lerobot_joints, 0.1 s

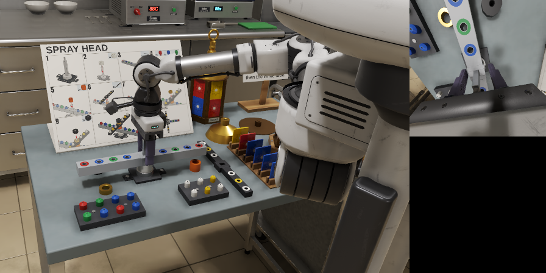R joints 64 101 -100 107 -82 77 -26, 714 -91 61, 0 1 -100, 93 -38 0, 48. Torso joints 635. Base. Camera 45 507 590, 56 -69 -46, -75 -66 9
{"j1.pos": 63.6, "j2.pos": 101.2, "j3.pos": -100.1, "j4.pos": 107.3, "j5.pos": -81.6, "j6.pos": 76.8, "j7.pos": -25.9, "grip.pos": 43, "t1.pos": 635.3, "forward.pos": 0.0, "left.pos": 0.0, "turn_left.pos": 0.0}

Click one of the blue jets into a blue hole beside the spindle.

{"j1.pos": 63.4, "j2.pos": 101.4, "j3.pos": -99.9, "j4.pos": 107.3, "j5.pos": -81.4, "j6.pos": 76.9, "j7.pos": -25.8, "grip.pos": 43, "t1.pos": 635.4, "forward.pos": -0.3, "left.pos": 0.1, "turn_left.pos": 0.0}
